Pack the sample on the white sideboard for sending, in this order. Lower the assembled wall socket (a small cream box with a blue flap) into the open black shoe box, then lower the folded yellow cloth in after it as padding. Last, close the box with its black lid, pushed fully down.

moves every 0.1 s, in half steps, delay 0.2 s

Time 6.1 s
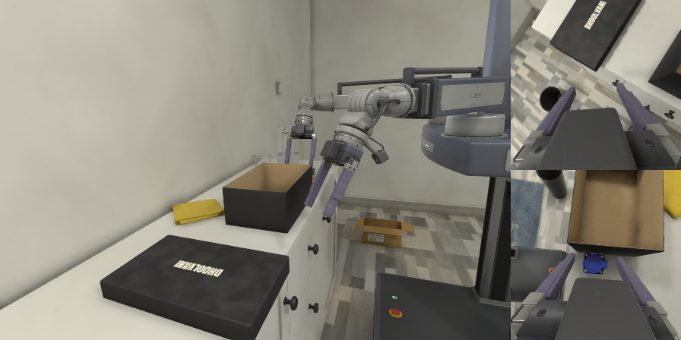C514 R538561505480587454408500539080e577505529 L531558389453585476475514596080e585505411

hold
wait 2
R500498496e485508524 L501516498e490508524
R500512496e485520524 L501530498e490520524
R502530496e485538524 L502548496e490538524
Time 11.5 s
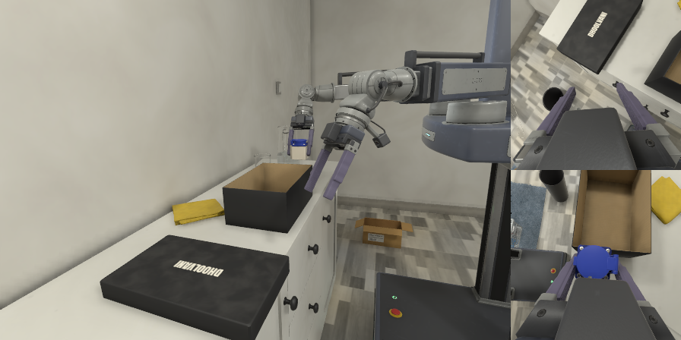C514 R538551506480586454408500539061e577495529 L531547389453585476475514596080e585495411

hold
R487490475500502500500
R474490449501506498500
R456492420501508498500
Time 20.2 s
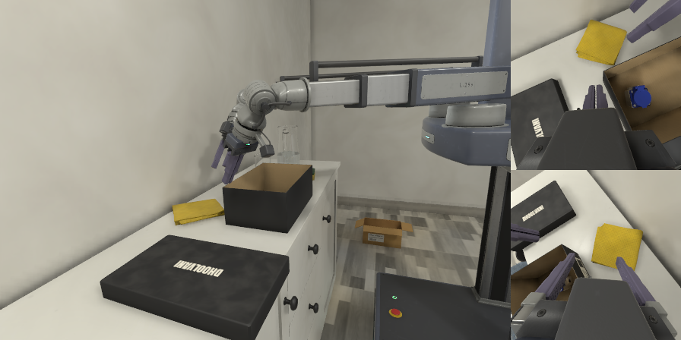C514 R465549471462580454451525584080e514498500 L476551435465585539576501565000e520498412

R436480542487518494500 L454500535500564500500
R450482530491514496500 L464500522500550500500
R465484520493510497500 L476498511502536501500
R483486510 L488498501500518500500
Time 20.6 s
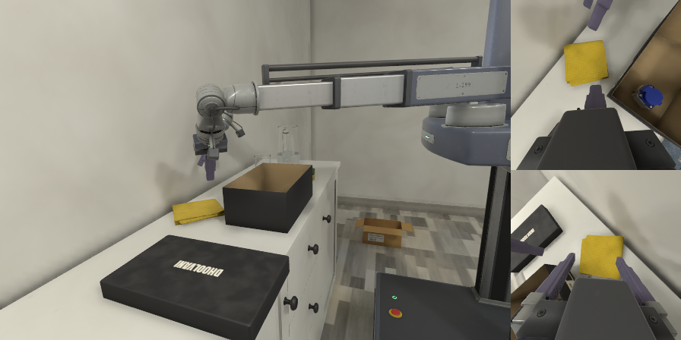C514 R453548480460578451462534586080e505498508 L466551443486585550596500527000e501498413

L496498498500508500500
hold
R502488496500500500500
hold
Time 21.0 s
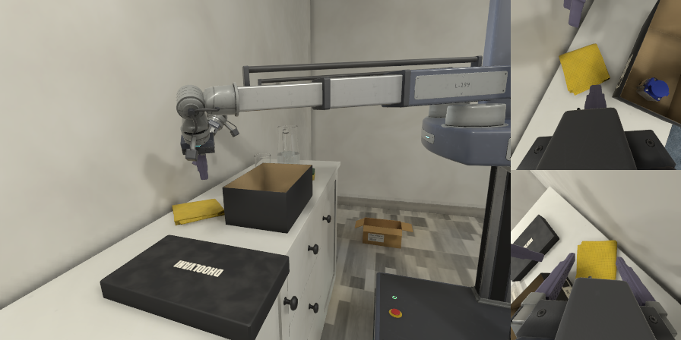C514 R448548483459577451467538586080e501498511 L462551445494585552599500510000e492498413

hold
L502500496
hold
L502500495
L501500494
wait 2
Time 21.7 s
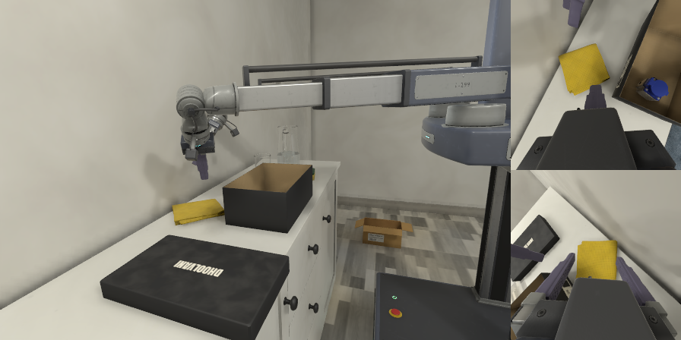C514 R448547483459577451467538586080e501498511 L462551445495585552599500510000e492498413

hold
R501492498 L501502498
R501502498e485514530 L501514498e486514527
R501520498e485530530 L501530498e486530527
R501536498e482544527 L501546498e485544529
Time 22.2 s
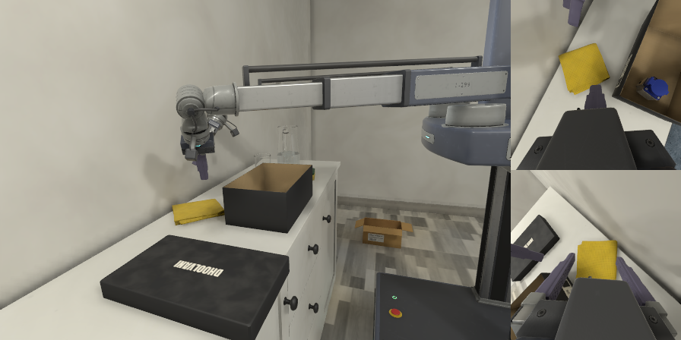C514 R448548483459577451467538586080e500499511 L462552445495585552599500510000e492499413

R501548498e481550524 L501560498e486550533
R501554498e480550522 L502564496e485550535
R499550497e480550522 L502560496e486550533
R499544497e483550525 L500556496e486550527
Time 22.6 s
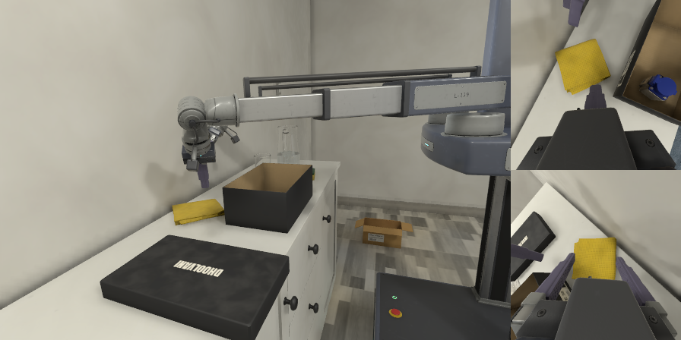C514 R448557483459577451467537587080e500508511 L462560445495586551599500510000e492508414

R501544498e484550526 L499558497e485550529
R501544498e486550527 L501556498e486550527
R501538498e487550529 L501550498e488550523
R501522498e489540530 L501534498e488540519
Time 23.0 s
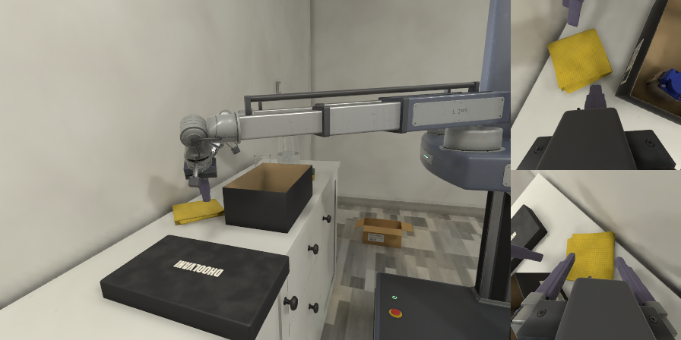C514 R448566483460578452467537587080e500516511 L462569445495586551599500510000e492516414

hold
hold
R502486496
hold
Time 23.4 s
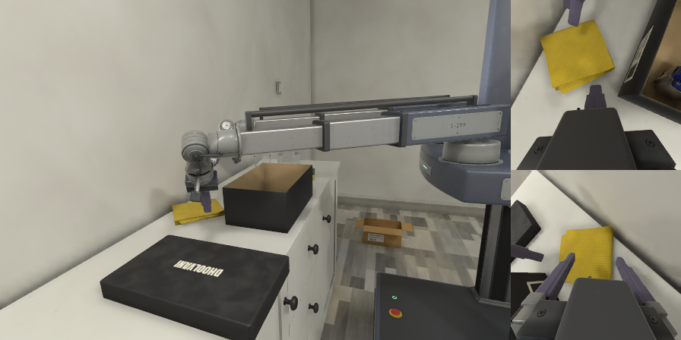C514 R448573483459577451467538586080e500523512 L462577445495585552599500510000e492523413

hold
R493490497500498500500 L495500496500498500500
R487488494 L491500496500496500500
R487488494500498500500
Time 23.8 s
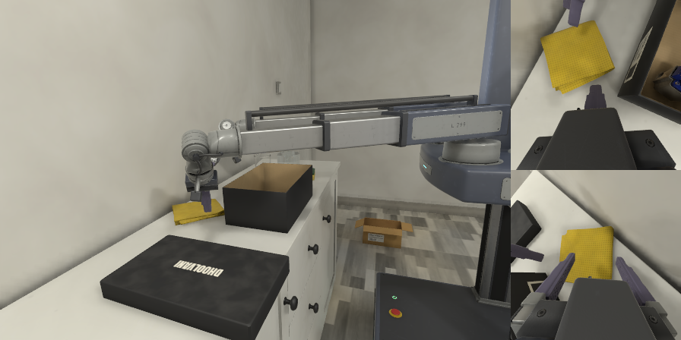C514 R448572483459577451467538586080e500523511 L462576445495585552599500510000e492523413

R495488496
hold
hold
hold
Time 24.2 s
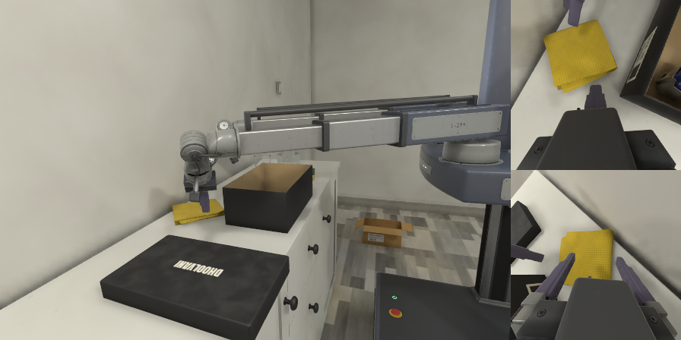C514 R446572482459576450465538586080e498523511 L461576445494585552599500512000e491523413

R501490498 L501500498
R501498498e484510526 L501510498e486510527
R501514498e484526526 L501524498e486526527
R501530498e484540526 L499540497e485540524
R499530497e484542526 L499542497e485542524
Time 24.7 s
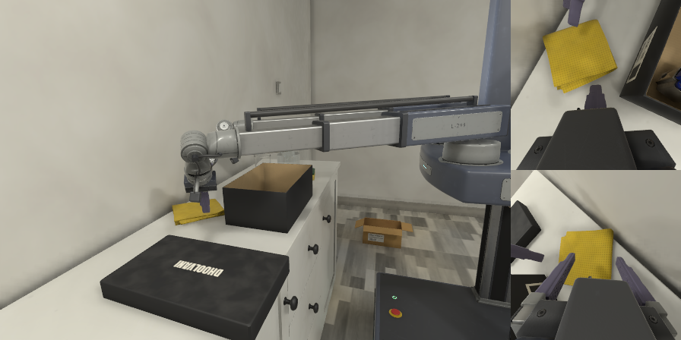C514 R446574482459576450465538586080e498525511 L461578445494585552599500512000e491525413

R499518497e484530526 L501530498e487530525
hold
hold
hold
